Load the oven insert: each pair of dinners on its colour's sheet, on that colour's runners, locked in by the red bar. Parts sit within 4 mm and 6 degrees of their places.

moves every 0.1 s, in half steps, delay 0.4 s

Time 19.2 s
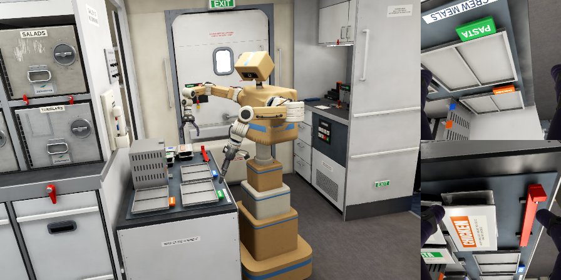C517 R452645752502595468600500505101t500441646i500558647e491573811 L508641566459591504491500400126t500575646i500426647e591572563

hold
hold
hold
hold
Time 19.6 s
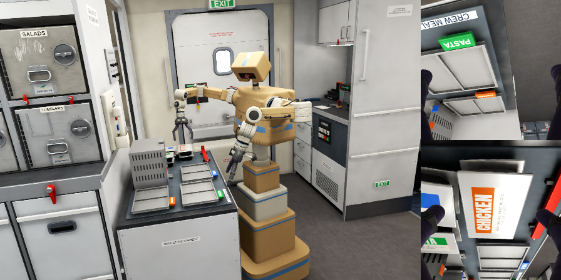C517 R445645740504595468599500512101t500441646i500558647e479573802 L514641558459591501498500400126t500575646i500426647e597572561

hold
hold
R505508485
R510520465
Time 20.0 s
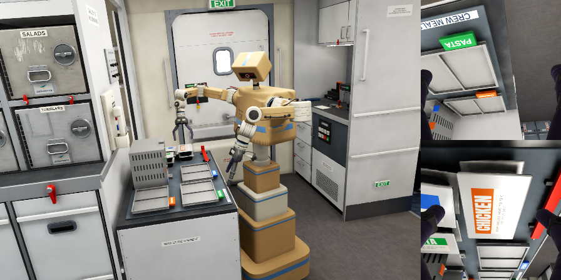C517 R445645740504595468599500512101t500441646i500558647e479573802 L513641559459591501498500400126t500575646i500426647e596572562

R514532451
R514536446
R512534456498498501500
R509528471
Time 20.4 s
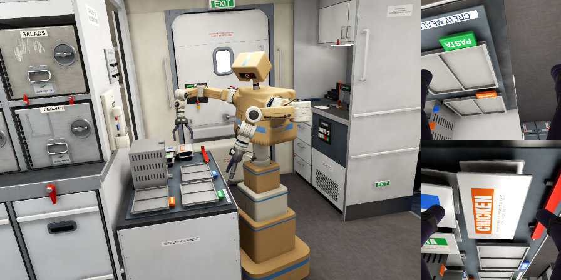C517 R445646739504595468599500512101t500441646i500558647e478573801 L514641559459591501498500400126t500575646i500426647e596572562

R505526488
R505524496
R501514502
hold
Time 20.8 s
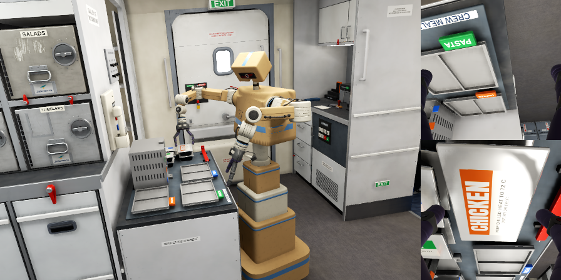C517 R447653729504595468599500512101t500441646i500558647e474576795 L513641559459591501498500400126t500575646i500426647e596572562

hold
Rt500507500i500495500
Rt500513500i500489500
Ri500489500
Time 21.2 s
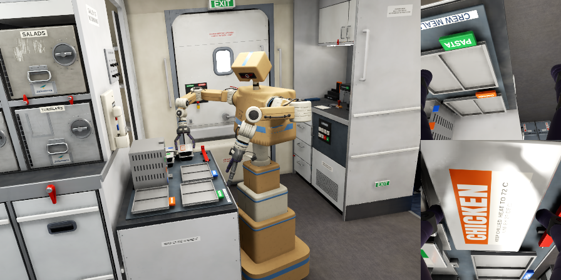C517 R448659727504595468599500513101t500441646i500558647e473578794 L513641559459591501498500400126t500575646i500426647e596572562

Rt500497500i500489500
Rt500498500i500495500
Rt500504501i500489501
Rt500512500i500488500
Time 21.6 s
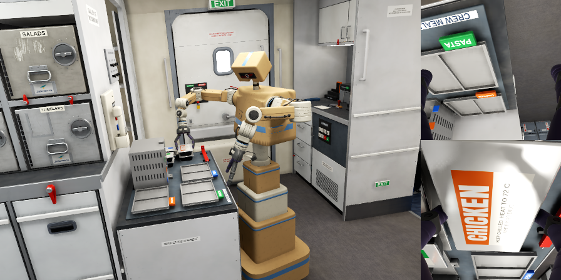C517 R448659727504595468599500513087t500449646i500552647e473578794 L513641559459591501498500400126t500575646i500426647e596572562

Ri500488500
Rt500515500i500483499
hold
Rt500513500
R503494503i500482499
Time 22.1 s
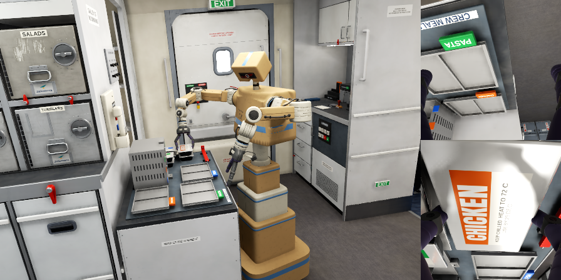C517 R448659727504595468599500513085t500448646i500549647e473578794 L513641559459591501498500400126t500575646i500426647e596572562

R501474502
R504450499500502500500
R511434491500510500500
R520432486500520500500
R527452479500528500500
R530476474500532500500
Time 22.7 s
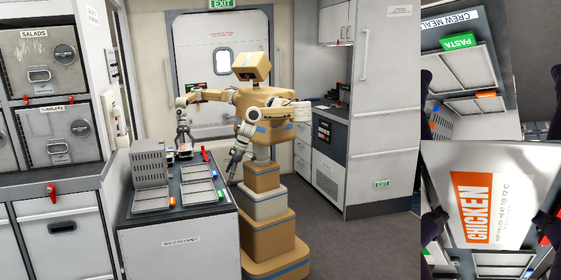C517 R448656727504595468599500512085t500448646i500549647e474578794 L513641559459591501498500400126t500575646i500426647e596572562

R532492473500536500500e494494484
R530496474500534500500e493492482
R527496479499528498500e494492484
R521496485499520498500
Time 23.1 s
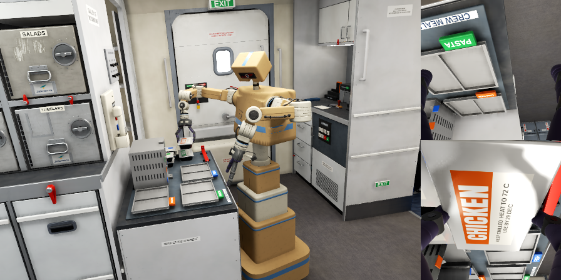C517 R452645724498595468600500497085t500448646i500549647e475573795 L514641559459591501498500400126t500575646i500426647e596572562

R512496492
hold
hold
hold
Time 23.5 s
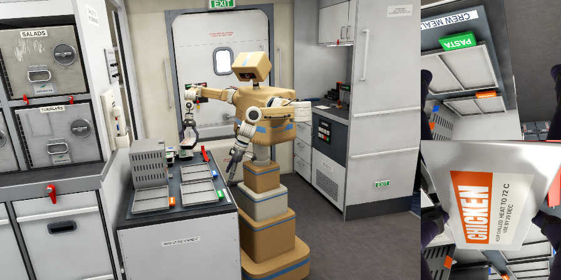C517 R457645718492595469597500474085t500448646i500549647e474572792 L513641559459591501498500400126t500575646i500426647e596572562

B501503503
B504513511
B507527521
B509541531
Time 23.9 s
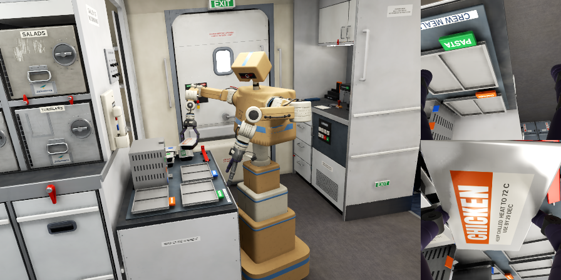C517 R458645717491595469596500472085t500448646i500549647e473571791 L513641559459591501498500400126t500575646i500426647e596572562

B512551540
B514559547
B514560548
R501496507498502501500 B513559547
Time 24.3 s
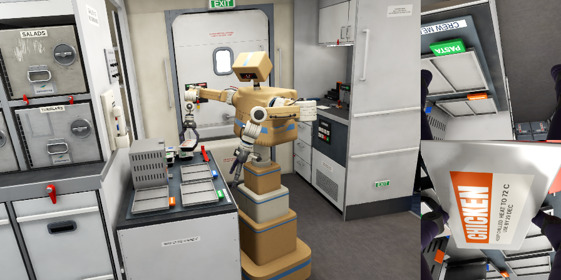C517 R458645706493595468597500476085t500448646i500549647e471571782 L520641550459591499502499400126t500575646i500426647e601572557

B511552541
B510544534
B508532526
B504517514
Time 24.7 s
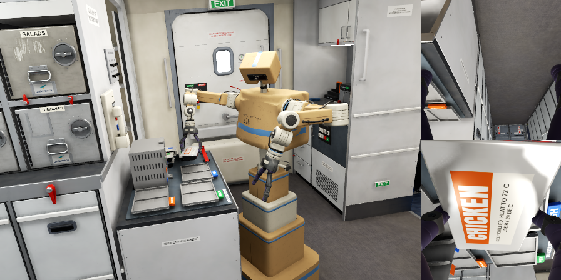C517 R464645665497595468599500489085t500448646i500549647e467571745 L547641518460591494516500401126t500575646i500426647e624572538

B503509508
B507513512
B515525522
B521537533
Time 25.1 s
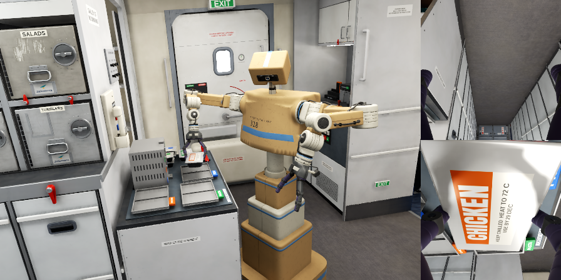C517 R471644638499595468600501498085t500448646i500549647e467571717 L567641500460591490525500403126t500575646i500426647e645572526

B526546541
B528552547
R502494506500500500500 B529555548
B528553547
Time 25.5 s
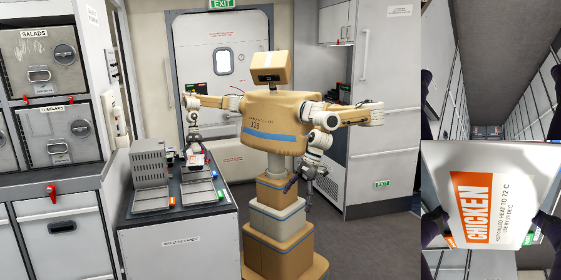C517 R473645627501594467600500503085t500448646i500549647e466571704 L575640493461591487529499404126t500575646i500426647e651572521

B526547542
B521537534
B515526524
B508513512
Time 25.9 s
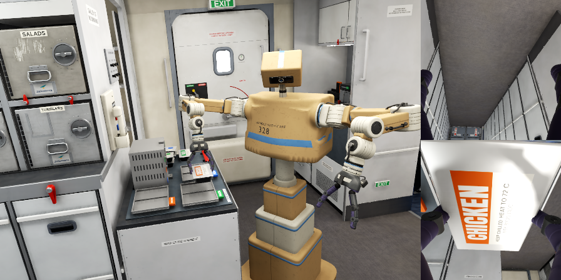C517 R483645586505595468599500516085t500448646i500549647e465571665 L602641467463591483542500409126t500575646i500426647e673572508

L497494508
hold
hold
hold
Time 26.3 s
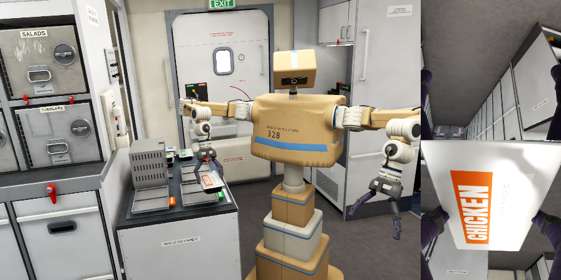C517 R493645561508595469597500525085t500448646i500549647e468571635 L622641453464591480550500413126t500575646i500426647e691572499

hold
hold
hold
hold
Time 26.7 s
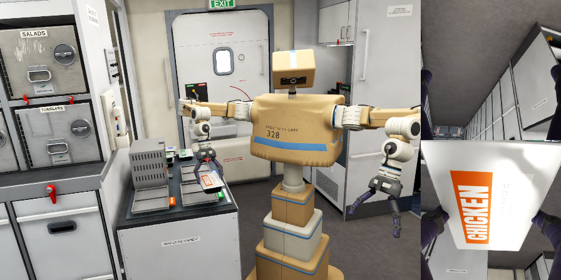C517 R492645562508595468597500525085t500448646i500549647e468571633 L622641454465591480550500413126t500575646i500426647e691572498

hold
hold
R484496503500510500500
R469496503500522500500
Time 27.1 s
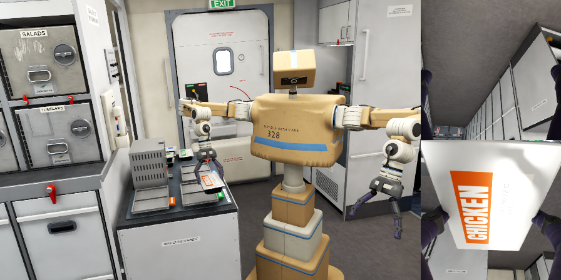C517 R493645561508595469597500525085t500448646i500549647e468571633 L622641454465591480550500413126t500575646i500426647e691572498

R454496505500530500500
R449496504500534500500
R444496506498538501500
R444496506498538501500
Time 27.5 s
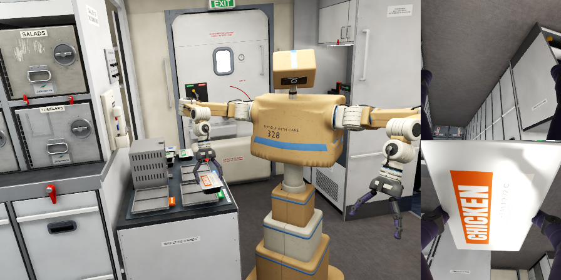C517 R490645561506595468598500520085t500448646i500549647e468571633 L622641453465591480550500413126t500575646i500426647e691572498

R446496504500538500500
R444496503500538500500
R444496503500536500500
R446496504498536501500
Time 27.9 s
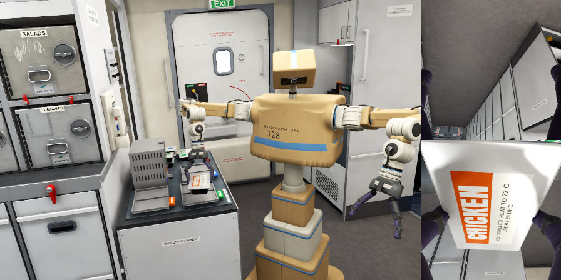C517 R479645562498595468600500495085t500448646i500549647e468572636 L622641454465591480550500413126t500575646i500426647e691572498

R447496503500536503500e504486486
R447496503501538502500e506478482
R444494503500538500500
R446496504498536501500
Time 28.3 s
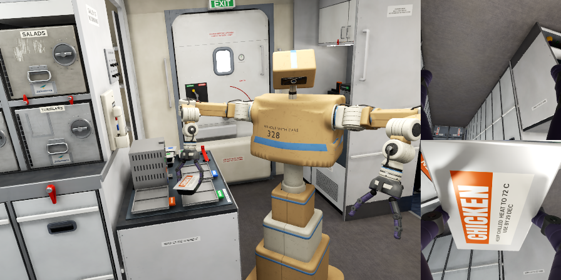C517 R467645562490595469595499468085t500448646i500549647e468573636 L622641454465591480550500413126t500575646i500426647e691572498

R444496506498538501500
R446496504500538500500
R446494501501538502500
R446496501501536502500
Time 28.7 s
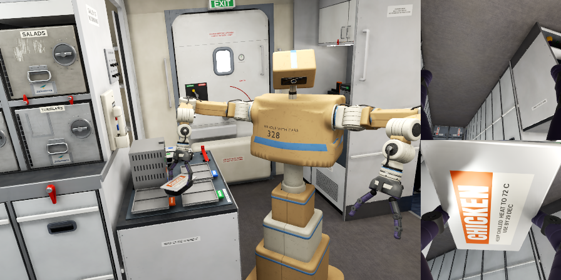C517 R455645562482595473583500444085t500448646i500549647e468570634 L622641453465591480550500413126t500575646i500426647e691572498

R446496501498538501500e509492464
R444496503498538501500e512488461
R444494503500536503500e514492454
R446494501501536502500
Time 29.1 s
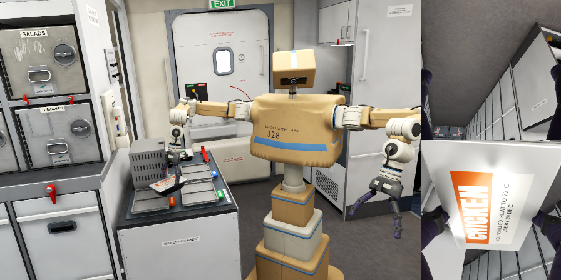C517 R443645563476595479565500424085t500448646i500549647e469570630 L622641454465591480550500413126t500575646i500426647e691572498

R444496503500538500500
R449496502498536501500
R457496502500530503500
R469494503500522503500
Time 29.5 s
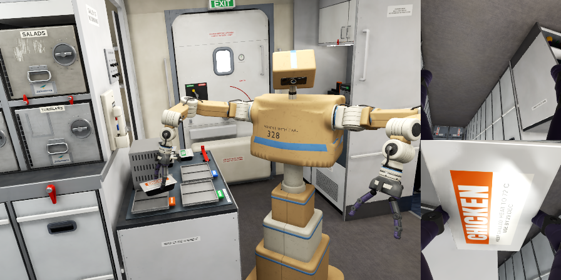C517 R431645563471595487542500409085t500448646i500549647e471569623 L622641454465591480550500413126t500575646i500426647e691572498

R484494503500512503500
hold
hold
R502496506500500500500
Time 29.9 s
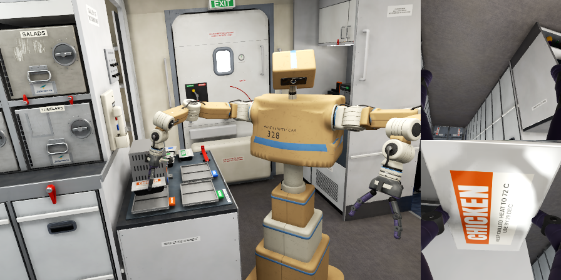C517 R420645563469595494519500402085t500448646i500549647e475571611 L622641453465591480550500413126t500575646i500426647e691572498

hold
hold
hold
hold
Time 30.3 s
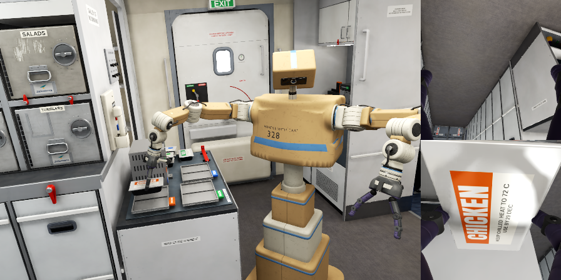C517 R419645563468595495516500401085t500448646i500549647e476572607 L622641454465591480550500413126t500575646i500426647e691572498

R505496503
R507496505
hold
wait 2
R508518503
